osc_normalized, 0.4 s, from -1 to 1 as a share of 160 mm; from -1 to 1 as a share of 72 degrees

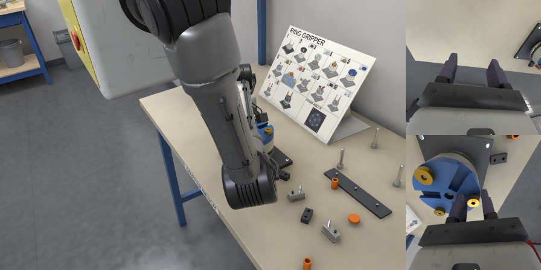R 274 28 133, 0 0 -100, -97 -26 0, 31. L 351 358 229, 0 0 -100, -6 -100 0, 60. Base. Camera -140 -662 698, 32 75 -58, 88 -46 -11

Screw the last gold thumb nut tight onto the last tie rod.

[0.003, 0.002, -0.002, 0.000, -0.002, 0.648, 0.34, 0.000, 0.000, 0.000, 0.000, 0.000, 0.000, -0.28, 0.000, 0.000, 0.000]
